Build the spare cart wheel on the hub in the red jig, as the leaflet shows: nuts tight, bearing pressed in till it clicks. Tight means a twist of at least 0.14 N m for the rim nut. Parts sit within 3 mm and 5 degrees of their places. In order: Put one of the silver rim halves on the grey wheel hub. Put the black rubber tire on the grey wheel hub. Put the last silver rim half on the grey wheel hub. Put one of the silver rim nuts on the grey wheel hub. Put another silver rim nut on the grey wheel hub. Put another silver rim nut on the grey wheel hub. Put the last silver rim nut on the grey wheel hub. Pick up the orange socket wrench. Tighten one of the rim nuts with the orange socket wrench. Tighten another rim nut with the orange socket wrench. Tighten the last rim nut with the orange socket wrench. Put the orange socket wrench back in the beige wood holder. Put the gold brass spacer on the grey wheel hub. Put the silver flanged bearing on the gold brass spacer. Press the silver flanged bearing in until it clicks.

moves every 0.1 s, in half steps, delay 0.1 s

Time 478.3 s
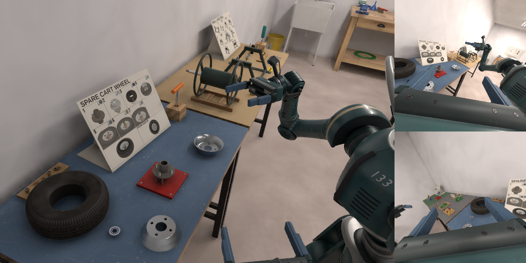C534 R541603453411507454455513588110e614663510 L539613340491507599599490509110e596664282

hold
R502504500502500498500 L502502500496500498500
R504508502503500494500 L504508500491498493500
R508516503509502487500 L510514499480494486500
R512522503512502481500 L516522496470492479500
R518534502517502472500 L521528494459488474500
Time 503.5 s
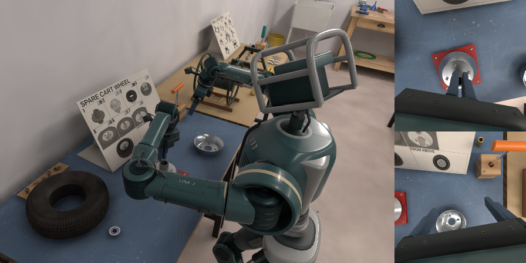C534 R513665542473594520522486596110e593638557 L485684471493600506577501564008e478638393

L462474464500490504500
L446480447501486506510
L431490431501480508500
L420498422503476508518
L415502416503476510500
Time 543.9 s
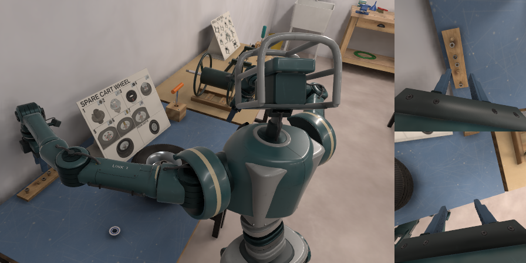C534 R553660519481595525546486588064e632631524 L382689452500600499566500425042e434637398

L498522496498532500500
L498516498500520500500
L500508500500510500500
hold
hold
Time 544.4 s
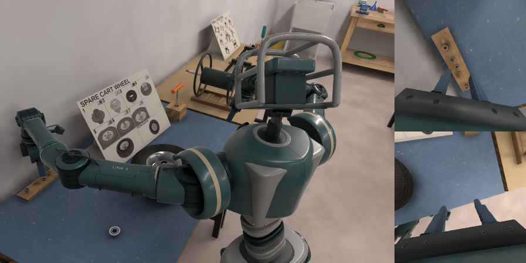C534 R553660519481595525546486588064e632631524 L381693452500600499548499412042e435639398

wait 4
L500504500
L500510502500502500500
L498522502
L498530500500502500500
L500536500
L500536500
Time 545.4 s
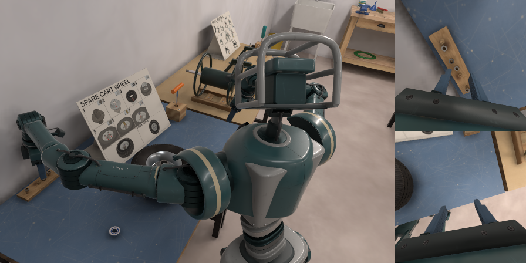C534 R553660519481595525546486588064e632631524 L381697452500600499547499412042e435640399

L500534500
L500526500
L500518500
L500510502
hold
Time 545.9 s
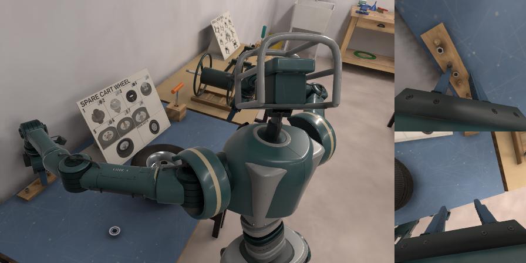C534 R553660519481595525546486588064e632631524 L381705452500600499547499412042e435643400

L500502500500502500500
L500500498500502500460
L500500498500500500460
L500500500500500500462
hold
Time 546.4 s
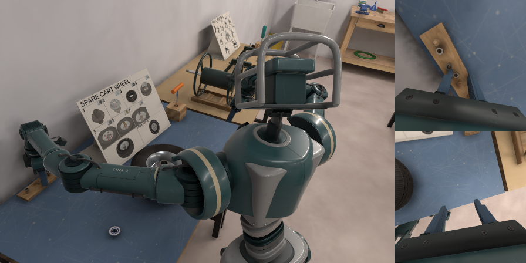C534 R553660519481595525546486588064e632631524 L381705452500600499547499412029e435644400

hold
hold
hold
hold
L500492500
L500482500
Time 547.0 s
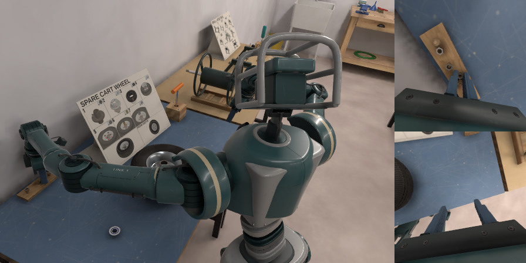C534 R553660519481595525546486588064e632631524 L381705452500600499546499411012e435644400

L504466500500498500500
L512454501
L530446503500494500500
L551446505500490500500e494474456
L577452506500484500500e494474446
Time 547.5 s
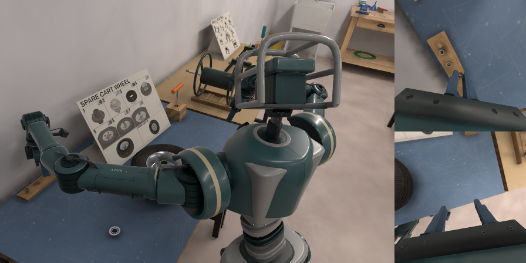C534 R553660519481595525546486588064e632631524 L386695453499600499549499413012e434640396

L595460506500480498500e498486446
L607464509502478498500e499494454
L609466509500478498500e500492464
L612464511500478498500
L611466509500478498500
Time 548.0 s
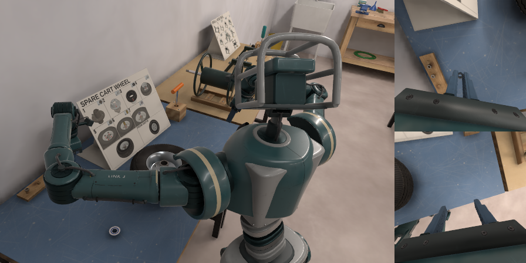C534 R553660519481595525546486588064e632631524 L411685454498600499564500423012e434636383

L612468511500478498500
L610474511500478498500
L612482513500478498500
L614490510500478498500
L616496510500478498500
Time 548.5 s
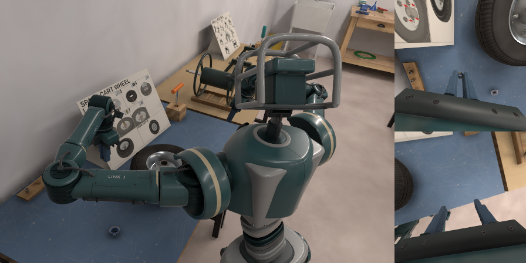C534 R553660519481595525546486588064e632631524 L439678457498600499578501437012e434634382

L618500510500478498500e500494536
L614502510500478498500e501492546
L614502510500478498500
L610506511500480498500
L602510510500480498500
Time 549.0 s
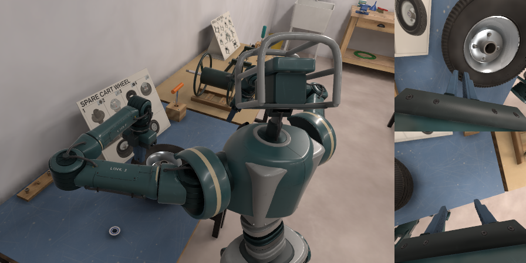C534 R553660519481595525546486588064e632631524 L469678459498600499589501454012e434633392

L581522508500484498500
L557534504500488500500
L532540503
L514542503
L504536500
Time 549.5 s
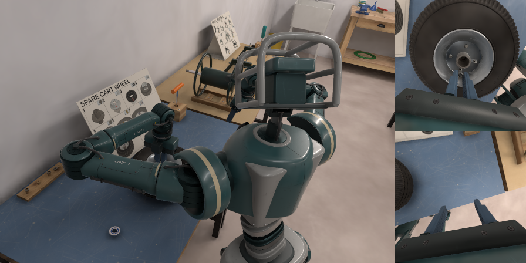C534 R553660519481595525546486588064e632631524 L485686461498600499593501463012e436636404

L500524500
hold
L500502500
L500500500
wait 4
L498502498
L498504496500498498500
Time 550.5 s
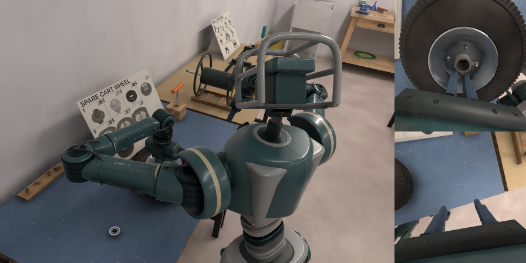C534 R553660519481595525546486588064e632631524 L485690461498600500593501463012e436639404

L498508496
L498508498
L500510500
L500510500
L500510500
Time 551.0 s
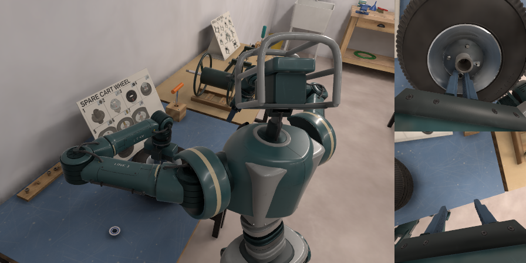C534 R553660519481595525546486588064e632631524 L485692460499600499593500464012e435640403

hold
L500500500
L500500502
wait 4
L500500502500500500510
L500500502500500500505
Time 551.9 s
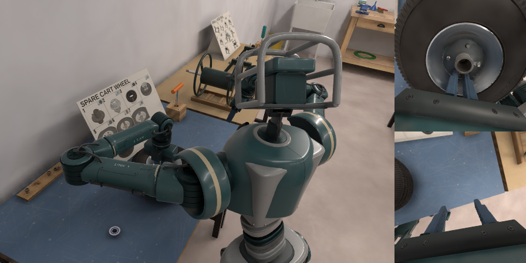C534 R553660519481595525546486588064e632631524 L485693460499600499593501464012e435640403

hold
hold
hold
hold
L500492500
L500482500
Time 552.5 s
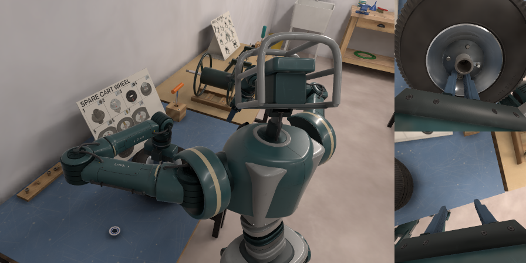C534 R553660519481595525546486588064e632631524 L485693460499600499593501464017e435640403

L500466500
L496456500500502500500
L484450500500508500500
L466450499500514500500
L440462500500526502500
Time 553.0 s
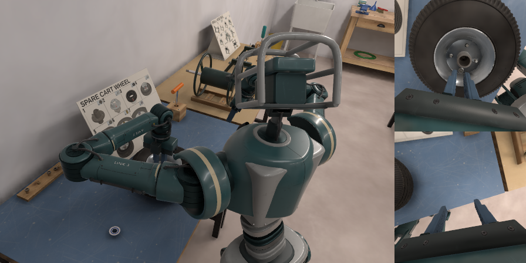C534 R553660519481595525546486588064e632631524 L483684460499600500592501462017e435636403

L416472501502536502500
L394484501500546502500
L381492500500552502500
L375496501500556504500
L377496501500556504500
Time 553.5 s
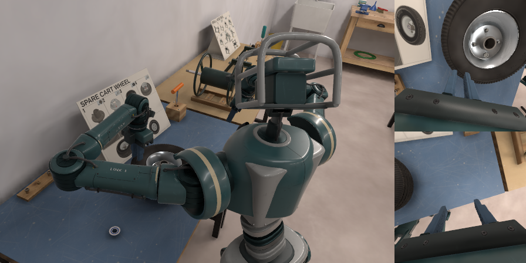C534 R553660519481595525546486588064e632631524 L461677460498600500574501433017e434635391

L375500501500556504500
L377506501500556504503e498498484
L375516501500556504500e499498492
L377524501500556504500e498500502
L377532501499556506500
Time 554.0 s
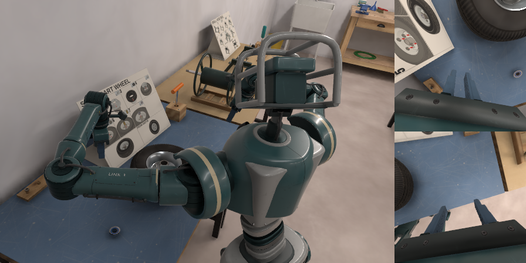C534 R553660519481595525546486588064e632631524 L429677460497600501534502406020e434635385

L380534502499558506500
L380536504499558506500
L382538502499556506500
L392534503499550506500
L408528503498544504503
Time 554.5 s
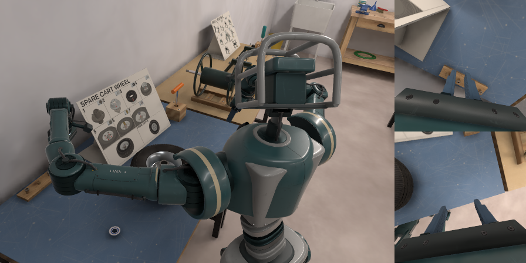C534 R553660519481595525546486588064e632631524 L398686460495600501484501401020e434636392

L434520503498532504500
L458514502500520504500
L480508502500510504500
L494502503
hold
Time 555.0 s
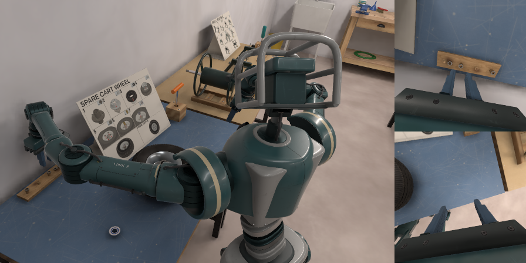C534 R553660519481595525546486588064e632631524 L382691460494600502460499408023e435638402

L500500502500500500500
hold
hold
hold
L502504502
L500510500
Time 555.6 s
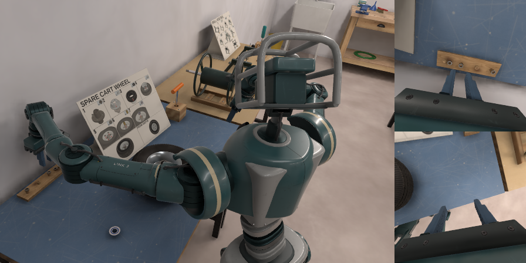C534 R553660519481595525546486588064e632631524 L382691461493600502460499408023e435638402

L500522500
L500530500
L502536500
L500538498
L500534500
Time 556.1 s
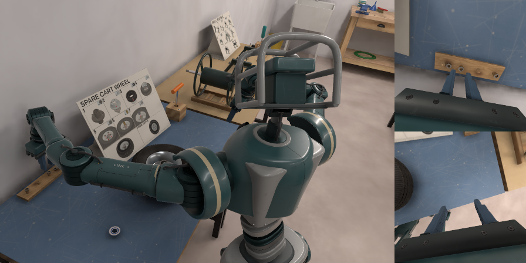C534 R553660519481595525546486588064e632631524 L382696461493600502460499408023e435640402

L500528500
L500516500
L500510498
hold
hold
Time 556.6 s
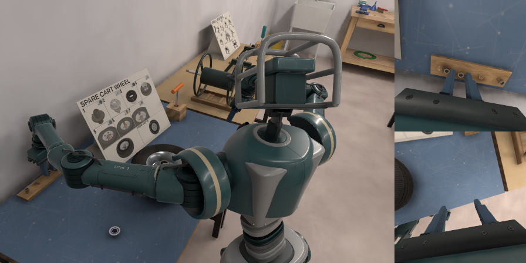C534 R553660519481595525546486588064e632631524 L382703461493600502460499408023e436643403

L500500500500500500477
hold
hold
hold
hold
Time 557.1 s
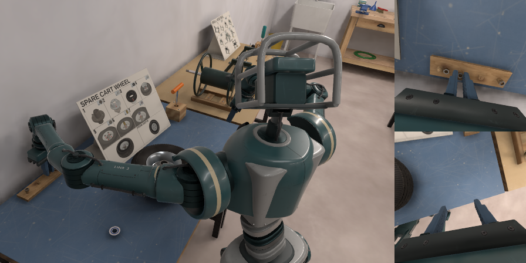C534 R553660519481595525546486588064e632631524 L382703461493600502460499408012e436643402

hold
L500492500
L500482500
L502468502
L510458501
L526450503
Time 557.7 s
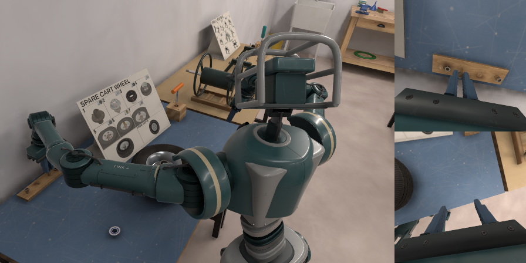C534 R553660519481595525546486588064e632631524 L383698461493600502460499408012e435641402

L547448505
L569452507
L587460509500502498500
L598466510
L606466511
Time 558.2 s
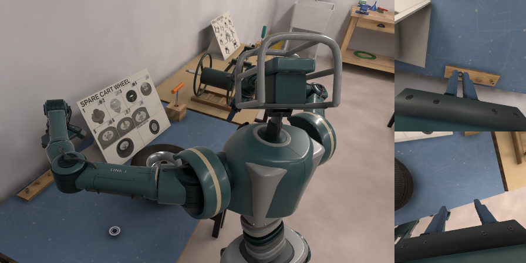C534 R553660519481595525546486588064e632631524 L399686462493600502459499409012e434637393

L606466511
L606468511500502498500
Re502500500 L608472511e500486498
L608476511500502498500
L608484513
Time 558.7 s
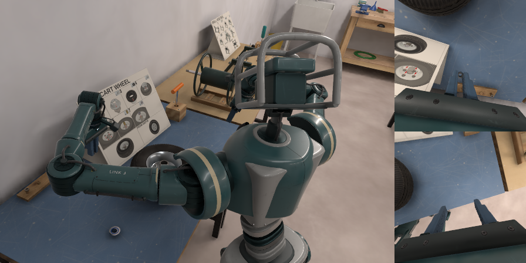C534 R553660519481595525546486588064e632631524 L426678465492600502458499409012e434635388

L610492513500502498500
L610500513
L612504513
L610504513500502498500
L610504511
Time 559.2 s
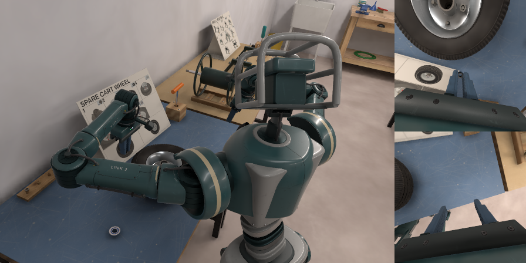C534 R553660519481595525546486588064e632631524 L454677468493600503457499410012e434634394

L602508512500502500500
L592514511
L571526507e510504543
L551536505
L526540503500502498500
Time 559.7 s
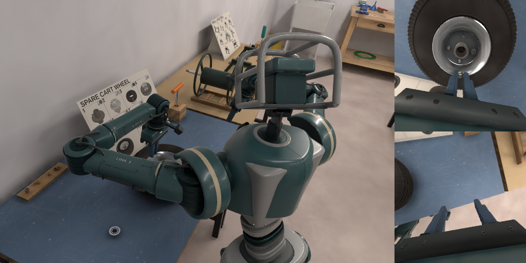C534 R553660519481595525546486588064e632631524 L478681470492600503456499410012e436635408

L510542501
L502532500
L502522500
L500510500
hold
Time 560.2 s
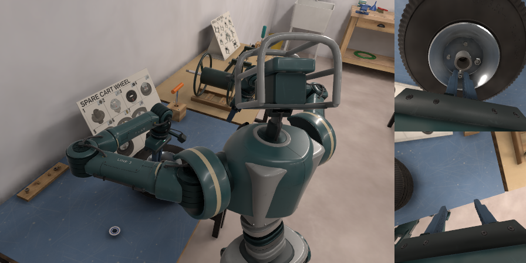C534 R553660519481595525546486588064e632631524 L480690471493600503456499410012e437639410

hold
L500500500
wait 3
L500502500
L500506500
L500508500
L500510500
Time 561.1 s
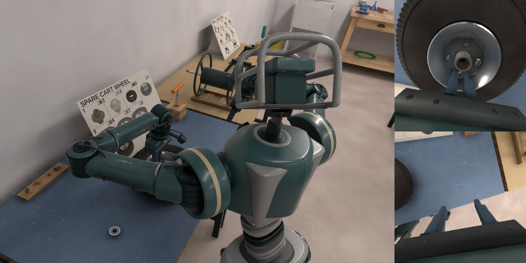C534 R553660519481595525546486588064e632631524 L480690471493600503456499410012e437639409

L500510500
L500500500
hold
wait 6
L500498500
L500496498502500500500
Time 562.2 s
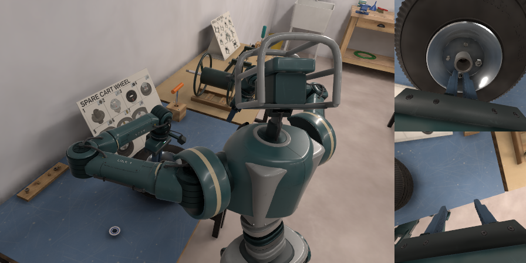C534 R553660519481595525546486588064e632631524 L480691471493600503456499410012e437640409

hold
L500502498
L500508500
L500510500
L502510500
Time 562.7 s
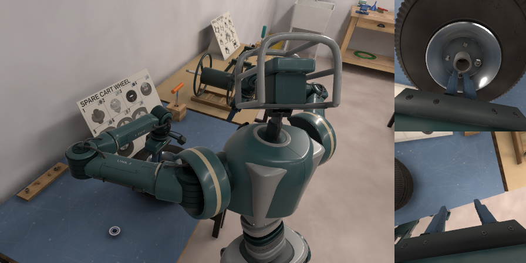C534 R553660519481595525546486588064e632631524 L480691470493600504456500410012e437640409

L502508500
hold
L502500500500500500500
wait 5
L502500500500500500510
L502500500500500500505
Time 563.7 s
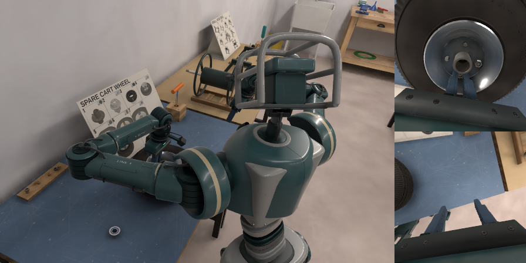C534 R553660519481595525546486588064e632631524 L480692470492600503456500410012e437640409

hold
hold
hold
hold
L500492500
L500482500
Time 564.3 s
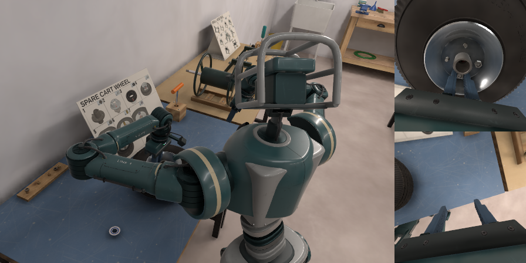C534 R553660519481595525546486588064e632631524 L480693470492600503456500410017e437641409

L500468500
L498456500
L488450497
L471450491
L446460483500498500500
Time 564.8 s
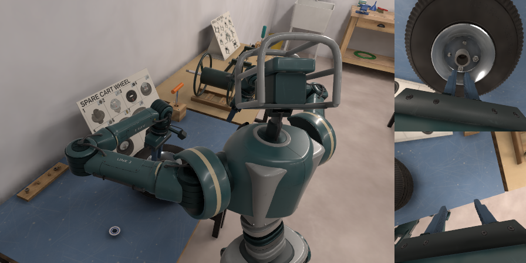C534 R553660519481595525546486588064e632631524 L479684470492600504456500410017e437637409

L423472476
L402484470
L392492467500498500500
L386496465
L382496464498498500503
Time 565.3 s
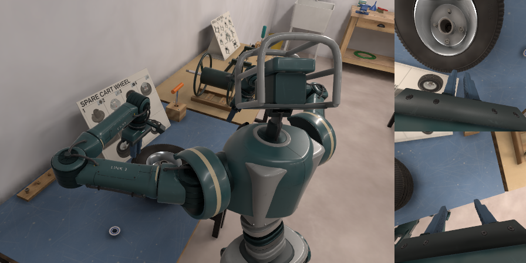C534 R553660519481595525546486588064e632631524 L459677464493600504457500410017e434635393

L384496464498498500500
L384500464
L386506463500498502500
L386512465500496502500e503498468
L386520465e502498478
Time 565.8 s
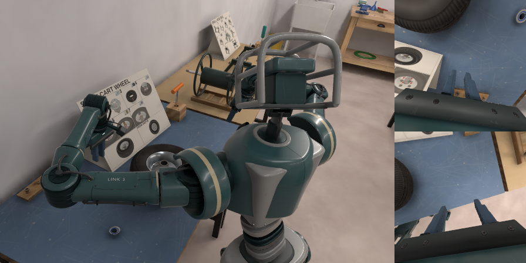C534 R553660519481595525546486588064e632631524 L428677454494600503458500409020e434635378

L386526465e501500488
L386532465500498502500
L388532465
L390532467500498502500
L390530467498498500500
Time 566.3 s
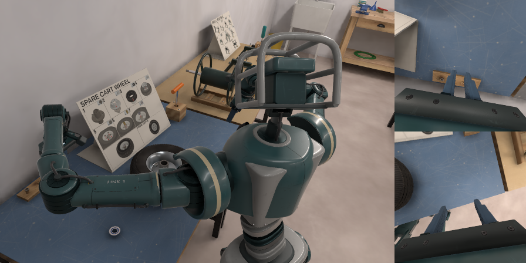C534 R553660519481595525546486588064e632631524 L399683445494600502460500408020e434636375

L403528472498498500500
L417524476500498502503
L438518484
L461512490
L482506498
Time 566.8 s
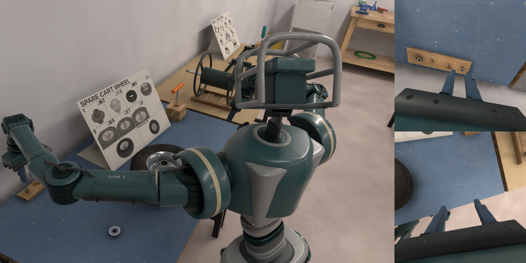C534 R553660519481595525546486588064e632631524 L375690438494600502462500408023e434638385

hold
hold
hold
hold
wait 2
L498506500
